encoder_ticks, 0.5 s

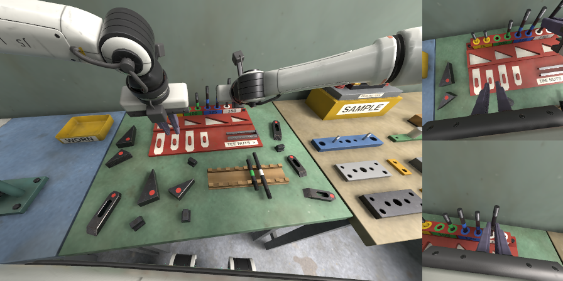R joints 112 18 -121 95 -133 50 -86, 666 -38 89, 81 14 -57, 17 -99 0, 11. L joints 124 35 -111 118 -86 77 -92, 456 139 96, 34 5 -94, 16 -99 0, 18. Torso joints 276. Base. Head 3 48. Camera 149 4 394, 67 3 -74, 5 -100 0
3325,2251,668,3131,535,2619,1071,11,3458,2452,787,3387,1070,2920,1007,18,276,0,0,2048,2081,2593

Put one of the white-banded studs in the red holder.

3324,2252,667,3133,532,2621,1074,21,3458,2452,787,3387,1070,2919,1007,18,276,0,0,2048,2080,2593
